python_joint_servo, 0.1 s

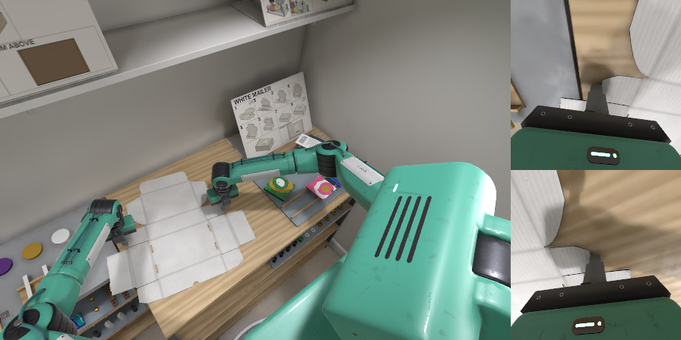R joints 66 22 -93 76 70 -74 67, 627 -98 832, 0 -1 -100, -17 -98 1, 0. L joints 66 32 -87 64 75 -72 24, 697 272 832, 0 1 -100, -18 -98 -1, 0. Torso joints 749. Base. Camera 112 205 1799, 48 -42 -77, -58 -81 8
right.servo_j([1.152, 0.392, -1.620, 1.327, 1.226, -1.287, 1.171])
right.gripper.move(0.000)
left.servo_j([1.144, 0.556, -1.523, 1.109, 1.301, -1.253, 0.411])
left.gripper.move(0.000)
torso.move(0.749)
base.move(0.000, 0.000, 0.000)

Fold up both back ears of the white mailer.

right.servo_j([1.168, 0.424, -1.637, 1.299, 1.257, -1.252, 1.030])
left.servo_j([1.125, 0.563, -1.521, 1.204, 1.284, -1.258, 0.580])
left.gripper.move(0.001)
